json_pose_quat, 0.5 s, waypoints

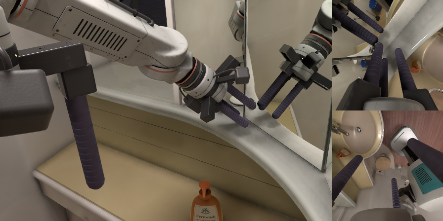R 431 58 1345, 0 0 -100, 0 -100 0, 116. L 743 459 1201, 70 18 -70, -23 -86 -46, 35. Camera 553 -141 1510, 3 91 -42, 99 -8 -10
{"right": {"position": [0.431, 0.058, 1.345], "rotation": [0.001, 1.000, 0.000, -0.001], "gripper": 0.116}, "left": {"position": [0.743, 0.459, 1.201], "rotation": [0.178, -0.899, 0.197, -0.347], "gripper": 0.035}}

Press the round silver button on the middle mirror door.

{"right": {"rotation": [0.000, 1.000, 0.000, 0.000]}, "left": {"position": [0.737, 0.478, 1.201], "rotation": [0.148, -0.913, 0.118, -0.361]}}
